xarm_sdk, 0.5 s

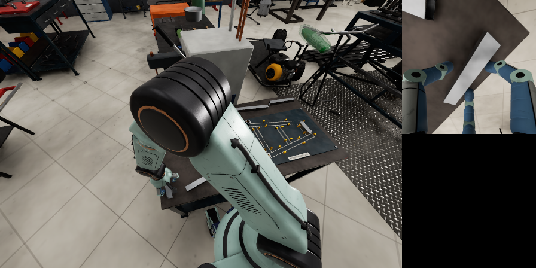R 252 317 820, 0 0 -100, -7 100 0, 60, tips 0 -38 147, 33 19 146, -33 19 147. Base. Camera 42 192 1510, 54 -14 -83, -25 -97 0
arm.set_servo_cartesian([252.4, 316.8, 820.3, -179.8, -0.1, -176.0])
arm.set_gripper_position(360)
arm.move_thumb(0.0, -38.2, 146.8)
arm.move_index(32.6, 19.3, 146.4)
arm.move_middle(-32.9, 19.4, 146.8)
base.move(0.0, 0.0, 0.0)

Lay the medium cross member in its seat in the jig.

arm.set_servo_cartesian([252.5, 316.7, 819.1, -179.9, 0.0, -175.9])
arm.set_gripper_position(278)
arm.move_thumb(0.0, -30.1, 148.0)
arm.move_index(27.6, 16.3, 147.4)
arm.move_middle(-26.9, 15.4, 146.8)
